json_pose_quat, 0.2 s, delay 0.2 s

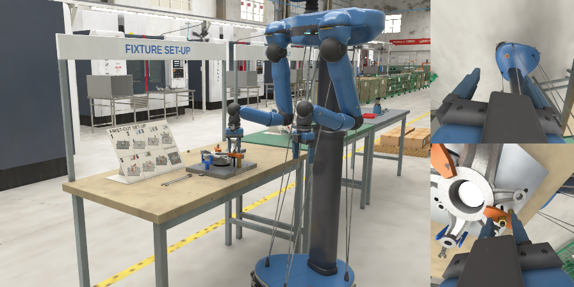R 327 -242 969, 0 0 -100, -92 39 0, 39. L 235 226 1013, 0 0 -100, 0 -100 0, 94. Base. Camera 1338 1571 1432, -43 -88 -20, -90 44 -1
{"right": {"position": [0.327, -0.242, 0.969], "rotation": [0.000, 0.551, -0.835, -0.003], "gripper": 0.039}, "left": {"position": [0.235, 0.226, 1.013], "rotation": [0.000, -1.000, 0.000, 0.000], "gripper": 0.094}, "base": [0.000, 0.000, 0.000]}

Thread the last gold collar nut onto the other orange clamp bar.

{"right": {"position": [0.326, -0.241, 0.987]}}
